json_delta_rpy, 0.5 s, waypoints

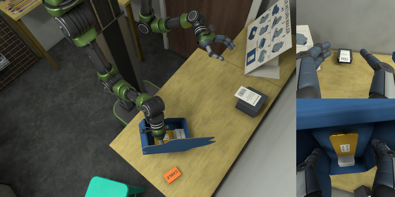R 508 -283 932, -9 9 -99, -75 65 13, 121, tips 0 -70 146, 12 68 147, -12 69 147. L 551 195 1117, 97 0 -24, 0 -100 0, 70, tips 0 44 146, 12 -43 147, -12 -43 147. Base. Camera 798 -505 1913, -42 30 -86, 75 64 -14

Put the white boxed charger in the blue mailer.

{"right": {"position": {"x": 111.3, "y": -85.3, "z": -28.8}, "rotation": {"roll": -3.9, "pitch": -2.3, "yaw": -52.2}, "grip": 1.00, "thumb": {"thumb_x": 0.0, "thumb_y": -14.4, "thumb_z": -5.7}, "index": {"index_x": 0.0, "index_y": 13.0, "index_z": -5.0}, "middle": {"middle_x": 0.0, "middle_y": 11.0, "middle_z": -4.0}}, "left": {"position": {"x": -0.1, "y": -0.2, "z": 0.1}, "grip": 0.56, "thumb": {"thumb_x": 0.0, "thumb_y": 0.3, "thumb_z": 0.0}, "index": {"index_x": 0.0, "index_y": 0.0, "index_z": -0.1}, "middle": {"middle_x": 0.0, "middle_y": -0.1, "middle_z": -0.1}}, "base": {"forward": -0.2, "left": 0.0, "turn_left": 0.0}}
